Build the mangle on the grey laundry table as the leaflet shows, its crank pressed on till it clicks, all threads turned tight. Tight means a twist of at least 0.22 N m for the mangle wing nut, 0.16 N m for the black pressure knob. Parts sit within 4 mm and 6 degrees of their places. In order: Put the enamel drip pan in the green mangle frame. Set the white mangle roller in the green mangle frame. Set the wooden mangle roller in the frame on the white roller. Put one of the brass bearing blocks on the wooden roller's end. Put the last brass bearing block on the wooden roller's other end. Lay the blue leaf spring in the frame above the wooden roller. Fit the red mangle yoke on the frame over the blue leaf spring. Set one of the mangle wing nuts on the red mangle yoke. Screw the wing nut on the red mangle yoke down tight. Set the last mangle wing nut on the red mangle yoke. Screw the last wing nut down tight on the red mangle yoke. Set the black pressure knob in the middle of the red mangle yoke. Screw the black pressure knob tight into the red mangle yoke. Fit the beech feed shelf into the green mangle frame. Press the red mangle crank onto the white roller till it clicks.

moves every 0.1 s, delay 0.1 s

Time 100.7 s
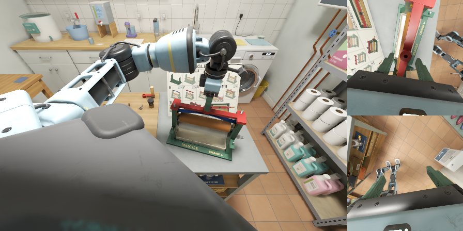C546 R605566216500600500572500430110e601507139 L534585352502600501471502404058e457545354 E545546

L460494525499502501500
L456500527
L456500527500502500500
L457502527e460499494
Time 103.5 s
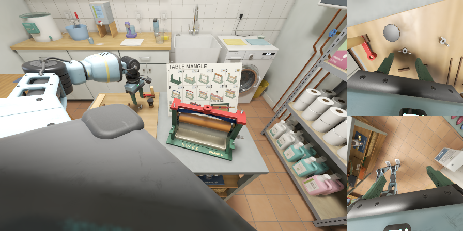C546 R605565216500600500572500430110e601507139 L448625404501600500460500408058e406552341 E545546

L500522500
L500517500e505501503
L500512500
L500509501
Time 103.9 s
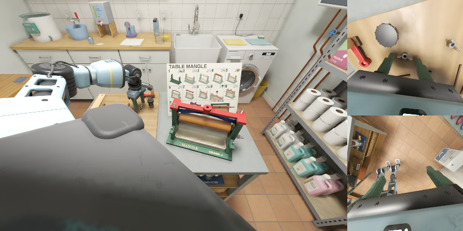C546 R605565216500600500572500430110e601507139 L448635404500600501460500408058e409554342 E545546

L499506500
hold
hold
L501499500500500500474
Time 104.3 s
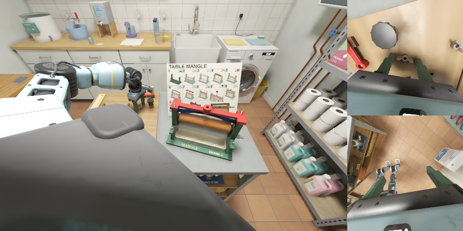C546 R605565216500600500572500430110e601507139 L448638404500600501460501408058e409555342 E545546

hold
L500500500
hold
hold
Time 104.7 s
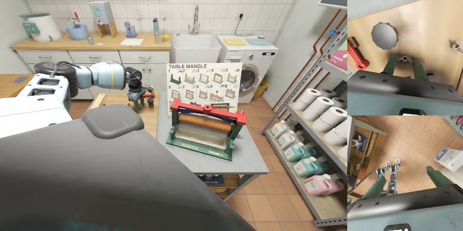C546 R605565216500600500572500430110e601507139 L448637404500600501460501408041e409555342 E545546

hold
L500490500
L501477500
L502464499
L504457497
